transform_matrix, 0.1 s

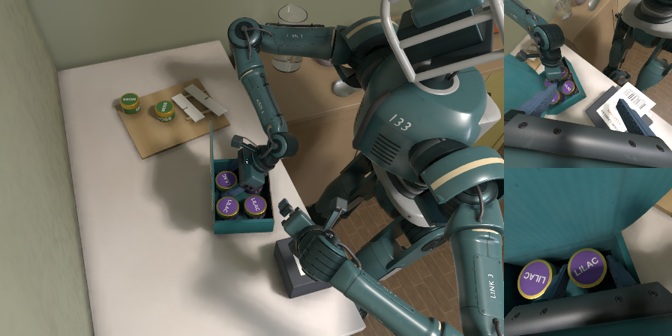R 451 -93 26, 66 -13 -74, -20 -98 0, 67. L 337 146 174, -19 -69 -70, -57 66 -49, 110. Base. Camera 589 530 961, -19 -56 -80, -96 27 4
right matrix: 0.724 -0.201 0.659 0.451 -0.151 -0.980 -0.133 -0.093 0.673 -0.003 -0.740 0.026; gripper: 0.067
left matrix: -0.801 -0.570 -0.185 0.337 -0.310 0.658 -0.686 0.146 0.513 -0.492 -0.704 0.174; gripper: 0.110
base: 0.000 0.000 0.000

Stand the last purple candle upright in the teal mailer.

right matrix: 0.724 -0.201 0.660 0.451 -0.151 -0.980 -0.133 -0.094 0.673 -0.004 -0.740 0.026; gripper: 0.073
